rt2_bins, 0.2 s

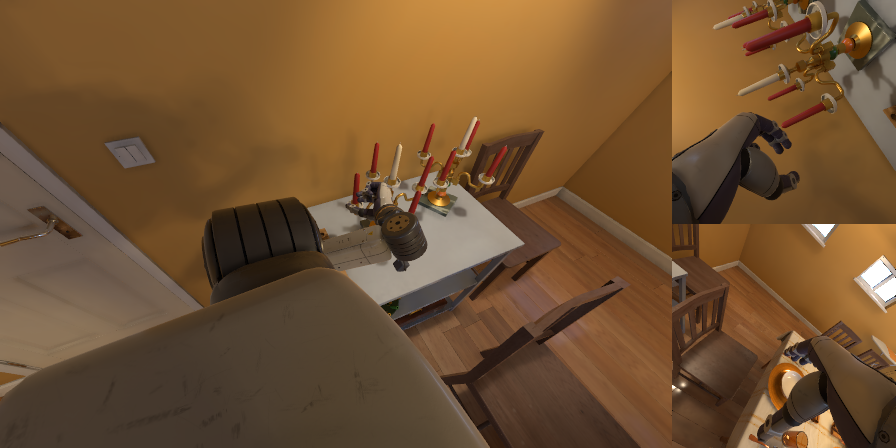R 487 -364 1315, 1 1 -100, 100 3 2, 96, tips 15 -12 123, 21 106 124, 4 106 125, -13 107 122, -28 104 102. L 313 469 1147, -45 81 -36, -89 -46 8, 33, tips 15 -23 124, 23 -70 125, 6 -71 125, -10 -40 66, -22 -39 60. Base. Head 66 50. Camera 81 70 1601, 26 59 -77, 92 -40 0

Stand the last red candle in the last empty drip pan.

1 128 128 128 128 128 128 0 128 128 128 128 128 128 128 128 128 128 128 128 128 128 128 128 128 128 128 128 128 167 128 128 128 128 128 128 128 128 128 128 128 128 128 128 128 128 128 128 128 128
